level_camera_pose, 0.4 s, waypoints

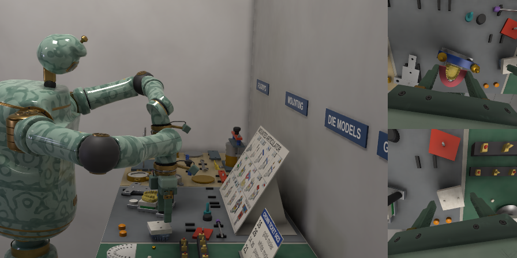R -73 494 1257, -1 100 0, 27 1 -96, 80. L -90 426 1492, 8 100 -1, -12 0 -99, 61. Base. Camera 1426, 1 19 98, 100 -3 0
R482624564499600500527501404080 L478607623508600499488500401061 B500500500

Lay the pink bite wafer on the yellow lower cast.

R482623565500600501526501403080 L469621621500600499482499402057
